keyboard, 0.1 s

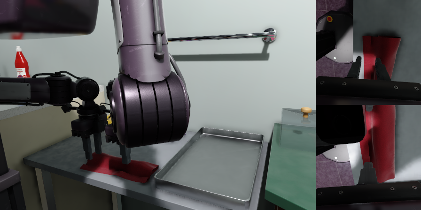R -109 328 643, 0 100 0, 47 0 88, 0. L -219 324 690, 0 100 0, 47 0 88, 32. Base. Camera 1104, -1 25 97, 100 4 0

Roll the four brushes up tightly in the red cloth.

R> f6 s1 z2 L> d2 f7 s1 x3
